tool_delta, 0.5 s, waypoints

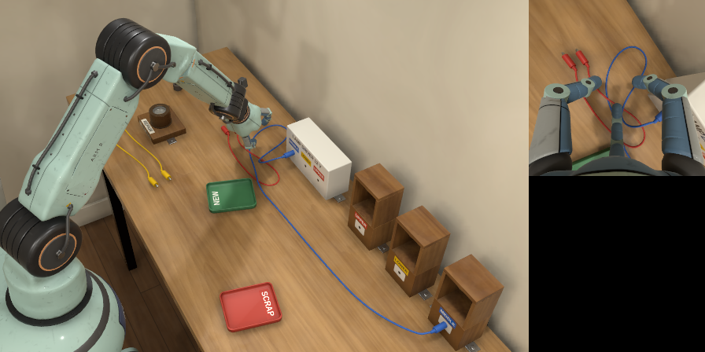R -36 1076 1261, 21 81 55, 84 14 -52, 51, tips 0 -33 146, 29 17 146, -28 17 147. Base. Camera 1155, 0 71 71, 100 1 0

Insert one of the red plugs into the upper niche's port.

R512438540533487445499t500500500i500500500m500500500 B500500500
